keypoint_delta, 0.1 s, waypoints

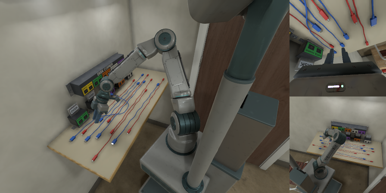R -303 579 535, -42 87 -28, 56 1 -83, 25. Base. Camera 676, -3 62 78, 100 4 0

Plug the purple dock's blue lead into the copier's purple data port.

R441503458511500472527500485 B500500500
